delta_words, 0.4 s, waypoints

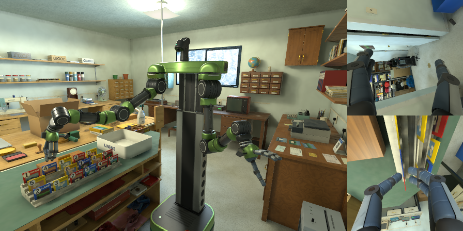R -649 428 876, -8 96 -27, 83 -8 -55, 13, tips 0 -15 145, 12 14 147, -12 15 147. L 408 391 699, 33 31 -89, -11 95 29, 126, tips 0 75 145, 12 -74 147, -12 -74 147. Base. Camera 587, 0 22 98, 100 -1 0

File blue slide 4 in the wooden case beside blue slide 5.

R left 2 down 17 away 2 cw 1 open 1t500499500i500500500m500500500 L right 0 B500500500
